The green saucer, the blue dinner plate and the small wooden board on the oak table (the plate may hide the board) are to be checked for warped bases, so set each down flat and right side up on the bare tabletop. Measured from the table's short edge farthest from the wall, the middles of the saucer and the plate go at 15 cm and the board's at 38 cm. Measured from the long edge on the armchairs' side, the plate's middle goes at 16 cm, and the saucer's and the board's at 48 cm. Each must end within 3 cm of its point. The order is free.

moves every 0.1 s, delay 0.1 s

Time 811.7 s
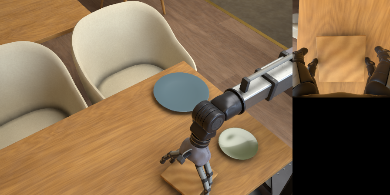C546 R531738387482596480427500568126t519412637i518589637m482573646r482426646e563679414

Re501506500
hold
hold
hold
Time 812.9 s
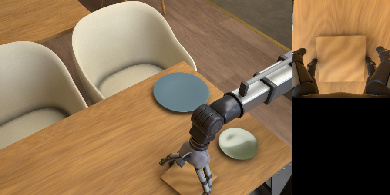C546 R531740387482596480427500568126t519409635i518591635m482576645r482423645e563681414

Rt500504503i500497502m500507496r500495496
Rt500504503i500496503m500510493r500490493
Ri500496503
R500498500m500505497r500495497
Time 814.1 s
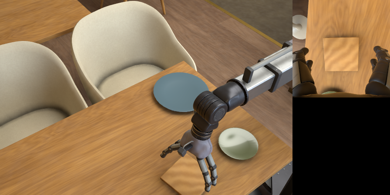C546 R531726387482596480427500568126t519413638i518587639m482587639r482413639e563667414

hold
hold
hold
hold
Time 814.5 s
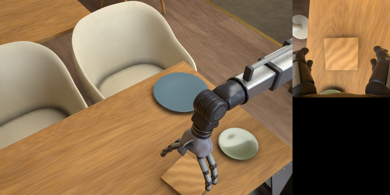C546 R531725387482596480427500568126t519413638i518587639m482587639r482413639e563666414

hold
hold
hold
hold
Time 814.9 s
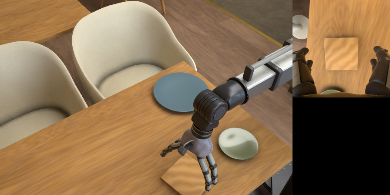C546 R531725387482596480427500568126t519413638i518587639m482587639r482413639e563666414

hold
hold
hold
hold
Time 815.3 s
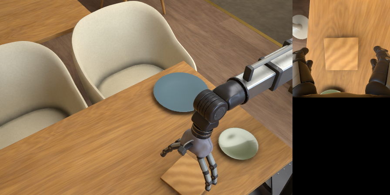C546 R531725387482596480427500568126t519413638i518587639m482587639r482413639e563666414

done
